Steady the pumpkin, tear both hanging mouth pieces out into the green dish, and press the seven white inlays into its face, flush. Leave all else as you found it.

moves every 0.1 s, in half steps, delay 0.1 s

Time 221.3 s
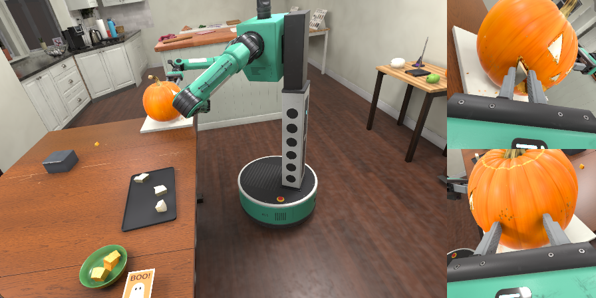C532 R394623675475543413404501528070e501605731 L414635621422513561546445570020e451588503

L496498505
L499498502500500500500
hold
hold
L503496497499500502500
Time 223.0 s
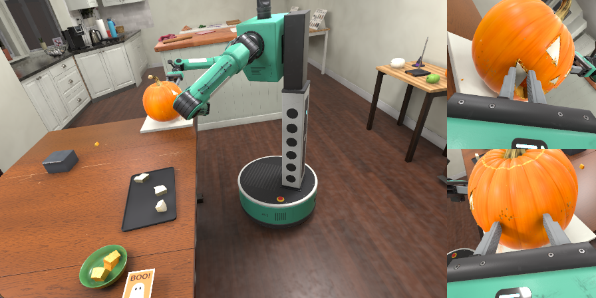C532 R394623675475542413404501528070e501605731 L413635622421504562550446568019e451592505

L503498497500500511500
L501498498501500507500
L499498502506498507500
L498498504509500510500
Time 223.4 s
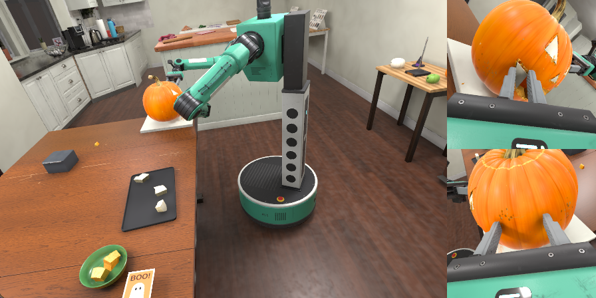C532 R394623675475543413404501528070e501605731 L413635622421498561554449567019e451593506

L498500504509500510500
L499500502506500507500
L501500503503500503500
hold
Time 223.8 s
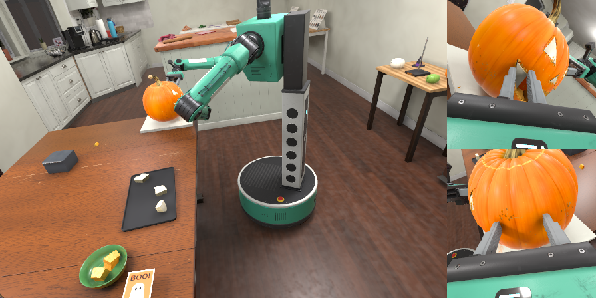C532 R394623675475542413404501528070e501605731 L413635623421491561556449565019e451595507

hold
hold
L500500504499502508500
L496500509498502514500
L497500507499502513500
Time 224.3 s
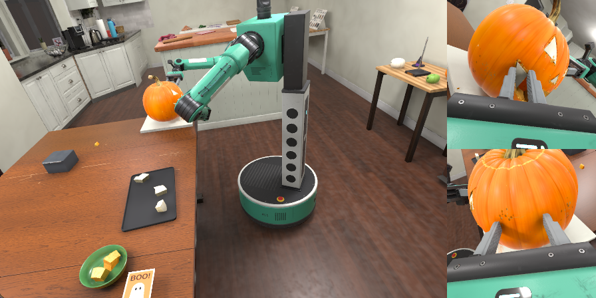C532 R394623675475543413404501528070e501605731 L412635623422488562559451565019e450597508

hold
hold
L504498502500500500531
hold
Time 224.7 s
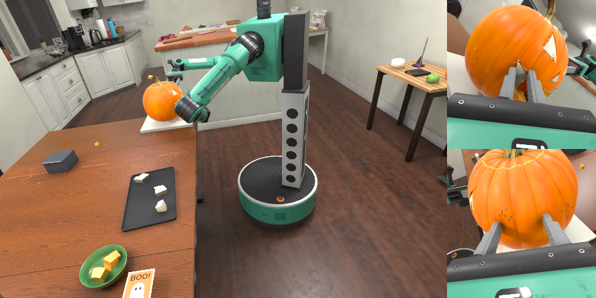C532 R394623675475543413404501528070e501605731 L412635624423485562561454564020e450597509

hold
L501498498
L503498497
L514498488
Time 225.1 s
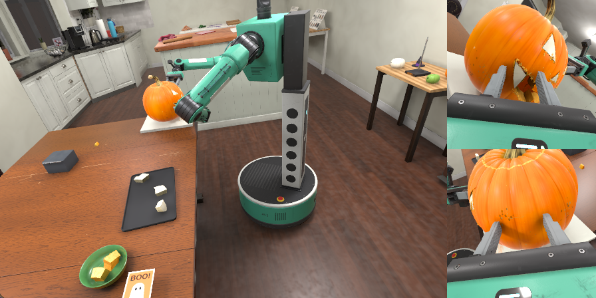C532 R394623675475542413404501528070e501605731 L412635624423485562561453564050e450597509

L523500482499500497500
L512516477497502486500
L495532476495502476500
L484536480495502472500
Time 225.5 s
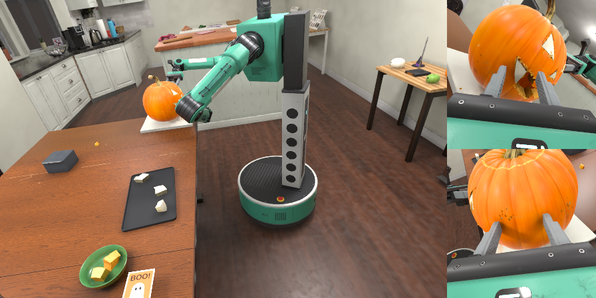C532 R394623675475542413404501528070e501605731 L414638620423491563558450565050e453594505

L483532484494504473500e498476490
L485518494496502483500
L490504504498500495500
L492500508
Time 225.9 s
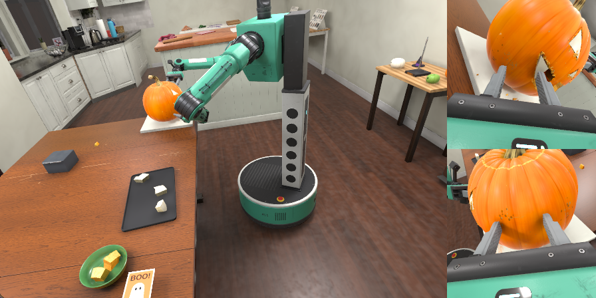C532 R394623675475543413404501528070e501605731 L411643617423505564551444565050e452591503

L492498508
L494496508
L494496508
L495498507
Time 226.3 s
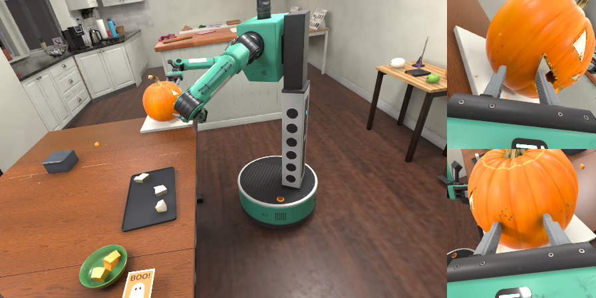C532 R394623675475542413404501528070e501605731 L409644619423505564551445566050e451592504

hold
hold
hold
L522498485500500500505
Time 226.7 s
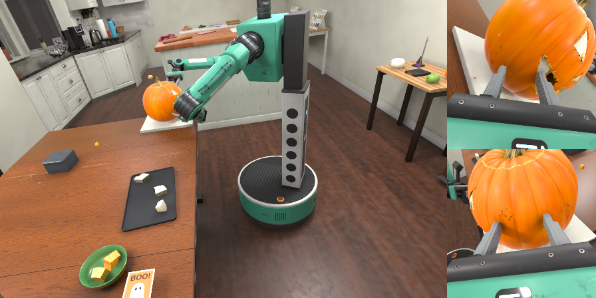C532 R394623675475542413404501528070e501605731 L408644620423505564551445566050e451592505

L537496464499502497500
L535496432493504491500
L518496406486506483500
L500498387478508475500
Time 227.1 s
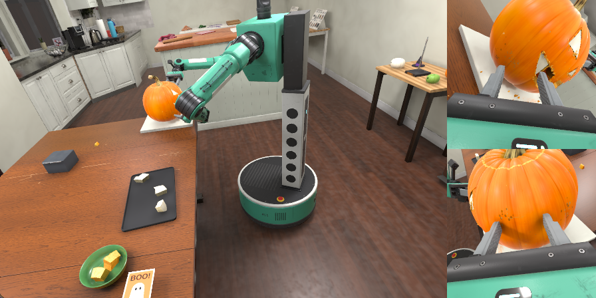C532 R394623675475542413404501528070e501605731 L413643612424509565550444566055e455587498

L486498379476510470500
L479498376475510467500
L478500378476508470500
L478502378476506470500
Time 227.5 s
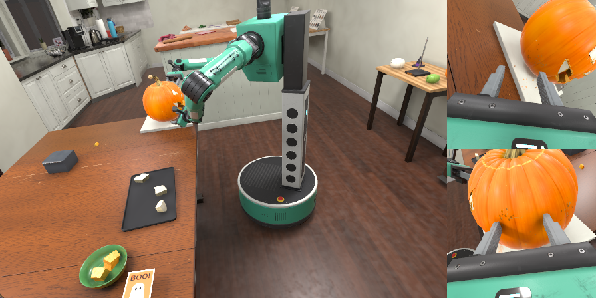C532 R394623675475543413404501528070e501605731 L411643587433535566544447573055e469564483

L476502377476506470500
L481502396480504476500
L484502415483502480500e539486486
L486502426486502483500e533504488
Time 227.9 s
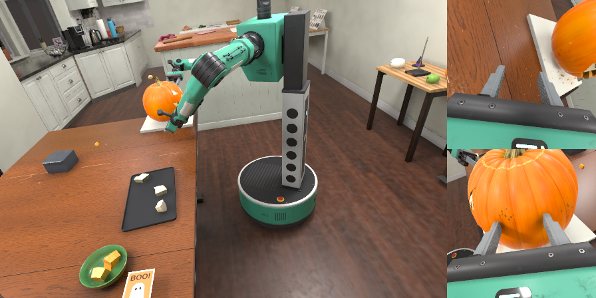C532 R394623675475543413404501528070e501604731 L405645561446560559536452580055e484550476

L483502417484502482500e528502490
L480506394479502478500e523496492
L476508379476502475500
L472508373474500474500
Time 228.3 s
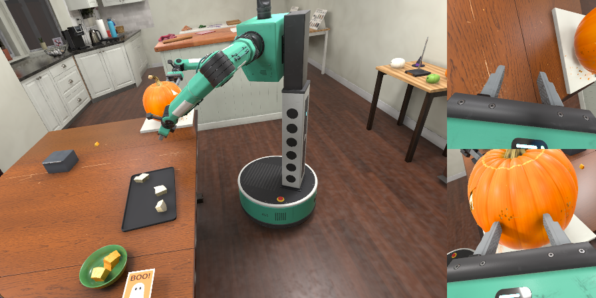C532 R394623675475543413404501528070e501605731 L401646544456573552531458585055e489550474

L471508375472500475500
L470508376471500477500
L470510376472500479500
L467510373469500480500
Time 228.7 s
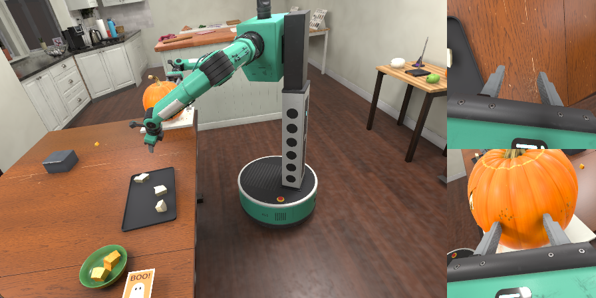C532 R394623675475543413404501528070e501604731 L394648514472590534524472593055e486550475

L467514379471500481500
L469518389473500482500
L476526418478500486500
L484536461
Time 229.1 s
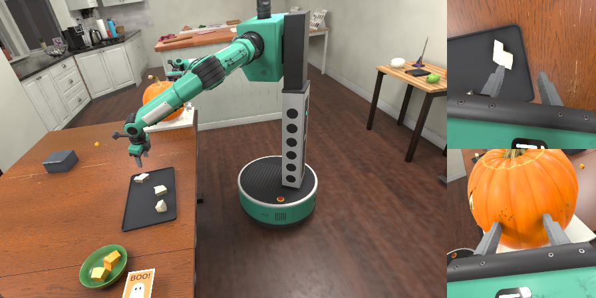C532 R394623675475543413404501528070e501605731 L387651491484597518522486597055e479554478

L491534490494500499500
L498518499
hold
hold
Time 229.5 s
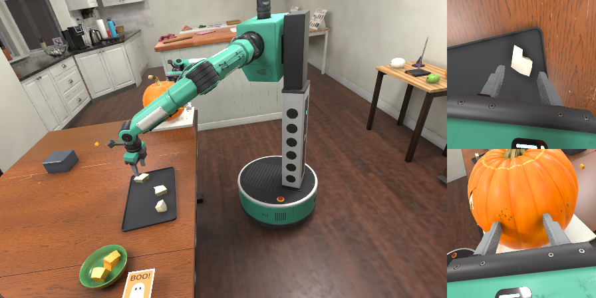C532 R394623675475543413404501528070e501605731 L385657486487598512521491597055e474557480

hold
hold
L501498503
hold
hold
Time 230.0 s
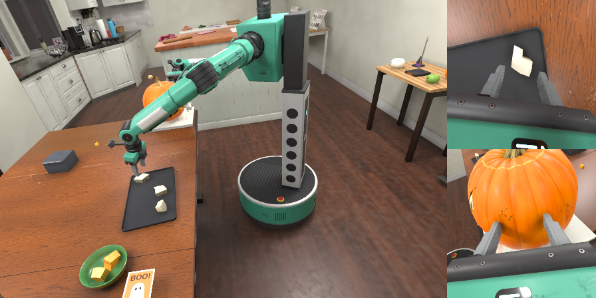C532 R394623675475543413404501528070e501605731 L385657486487598512521491597055e474557480

L500496500
hold
L502498501
L501506503
L500520504
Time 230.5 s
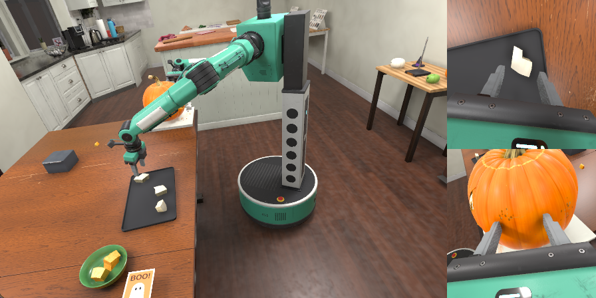C532 R394623675475543413404501528070e501605731 L384657486487598512521491597055e474557480

L498534506
L497540507501500498500
L496536505
L498528504
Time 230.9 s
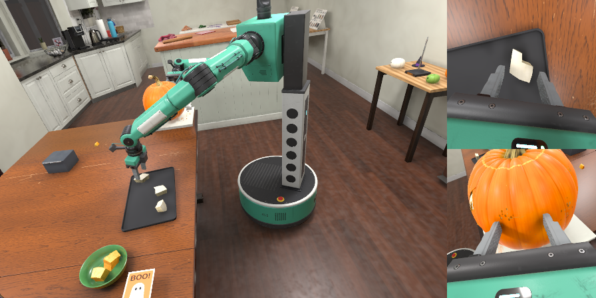C532 R394623675475543413404501528070e501605731 L384663487487598512521491597055e471560482

L501516503
L501506503
hold
hold
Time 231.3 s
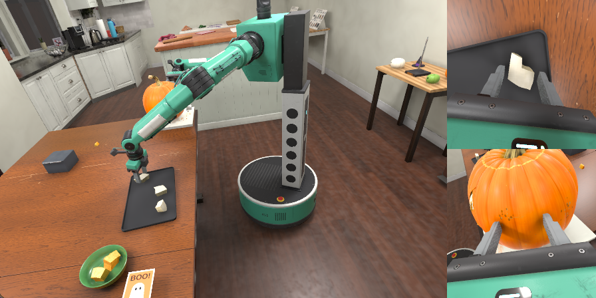C532 R394623675475543413404501528070e501605731 L383668488488598512521490597055e469562483

hold
hold
hold
L503496499
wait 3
L502498501502500501483
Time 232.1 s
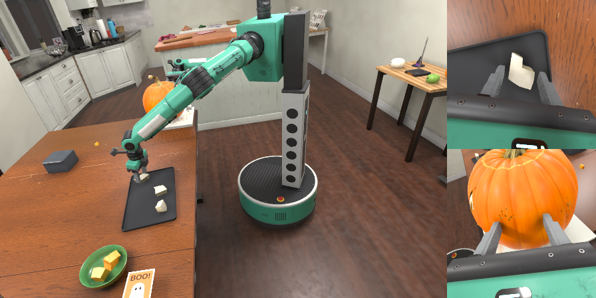C532 R394623675475543413404501528070e501605731 L383668487488598512521491597055e469562483

hold
hold
hold
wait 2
L504474502
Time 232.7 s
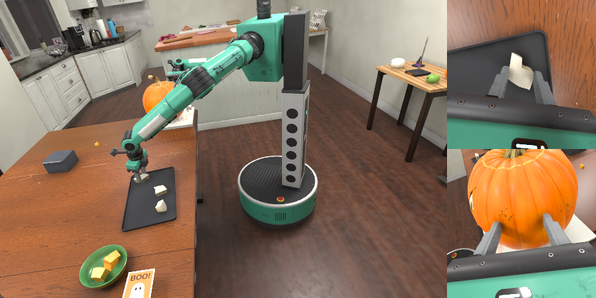C532 R394623675475543413404501528070e501605731 L383668488487598513521490597041e469562483

L506450507501500503500
L509440534506502516500
L513450571514502528500
L521476603520504539500e551468476
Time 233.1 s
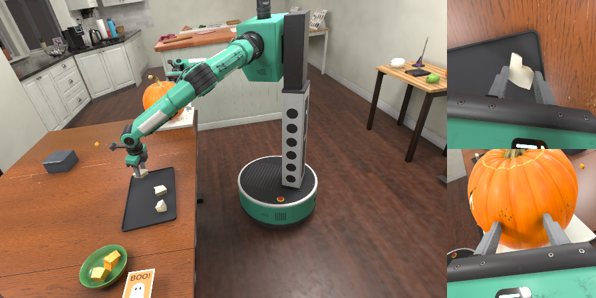C532 R394623675475543413404501528070e501605731 L384660490483597515522489597041e474558480

L525500619522504546500e540482482
L528508627523504549500
L530506624523502547500
L527504590516502533500
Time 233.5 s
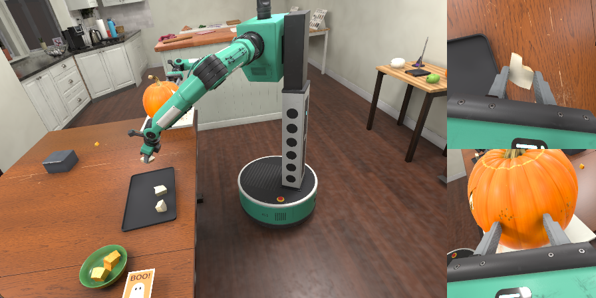C532 R394623675475543413404501528070e501605731 L389658518452581532530481593041e483552476

L518500560510502522500
L511498546508502517500e481498509
L512498544507502514500
L513498540505502513500
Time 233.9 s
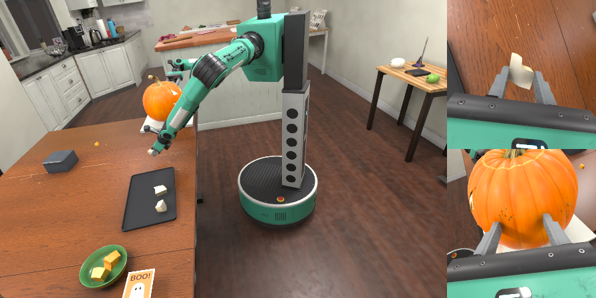C532 R394623675475543413404501528070e501604731 L393659530440570539535479591041e480551477

L513498540504500515500
L518498555508500521500
L527496590513502531500
L537494616514502539500
